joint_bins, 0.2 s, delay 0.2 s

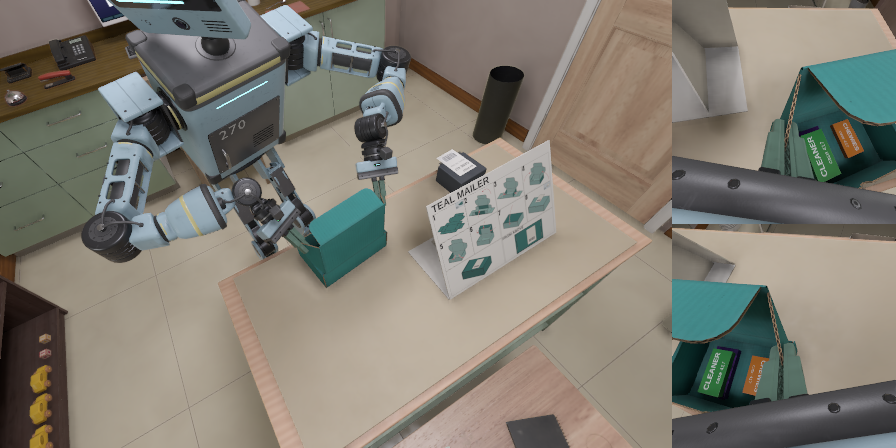R joints 97 45 -87 123 35 -69 70, 533 -133 185, 67 20 -72, 27 -96 -1, 2. L joints 95 46 -83 111 51 -53 39, 571 121 183, 56 -39 -73, -57 -82 0, 2. Torso joints 441. Base. Camera 995 -343 917, -50 35 -79, 67 74 -10

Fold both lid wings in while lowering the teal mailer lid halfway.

127 108 126 122 118 96 157 7 122 120 130 134 101 105 164 7 128 128 128 128
